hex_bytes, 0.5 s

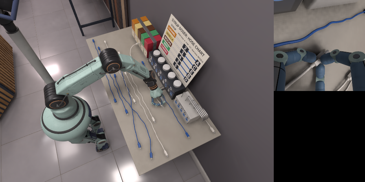R 181 1077 493, 41 75 -51, -45 -32 -83, 12, tips 0 -15 132, 9 5 130, -13 9 131. Base. Camera 1086, 0 87 49, 100 1 0

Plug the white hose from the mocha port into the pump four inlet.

92489E68E800800800ED880080380581680B80D7EF806815800800800
